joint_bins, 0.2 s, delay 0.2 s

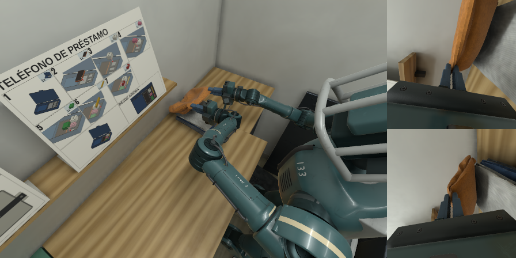R joints 22 40 -21 110 -160 35 -61, 608 -236 168, 95 26 -16, -17 1 -99, 7. L joints 93 -9 -116 78 18 -85 24, 604 -92 165, 98 7 -17, -17 -1 -99, 6. Torso joints 322. Base. Camera 197 418 825, 39 -48 -79, -78 -63 0

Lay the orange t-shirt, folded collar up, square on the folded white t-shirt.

118 130 131 134 127 128 129 18 125 128 128 134 129 123 130 17 128 128 128 128
